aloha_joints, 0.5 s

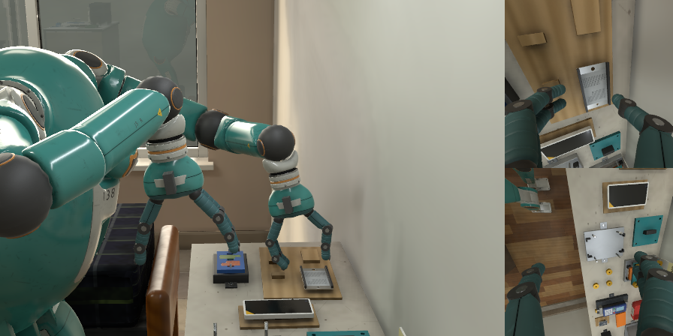R joints 42 85 -13 143 90 -100 67, 319 -297 986, 16 -4 -99, 99 -1 16, 126, tips 0 -75 146, 12 74 147, -12 74 147. L joints 76 23 -57 85 -125 86 57, 529 -35 858, 25 -14 -96, 95 -18 27, 68, tips 0 43 145, 12 -42 146, -12 -42 146. Torso joints 466. Camera 405 -1263 1391, 2 96 -27, 100 -1 1
[1.330, 0.406, -0.987, 1.475, -2.189, 1.502, 0.997, 0.54, 0.000, 0.043, 0.145, 0.012, -0.042, 0.146, -0.012, -0.042, 0.146, 0.738, 1.478, -0.234, 2.489, 1.571, -1.737, 1.162, 1.00, 0.000, -0.075, 0.146, 0.012, 0.074, 0.147, -0.012, 0.074, 0.147, 0.466]

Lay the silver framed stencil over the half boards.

[1.510, 0.183, -0.959, 0.905, -2.038, 1.623, 0.940, 0.54, 0.000, 0.043, 0.145, 0.012, -0.042, 0.146, -0.012, -0.042, 0.146, 0.738, 1.478, -0.234, 2.489, 1.571, -1.737, 1.162, 1.00, 0.000, -0.075, 0.146, 0.012, 0.074, 0.147, -0.012, 0.074, 0.147, 0.466]
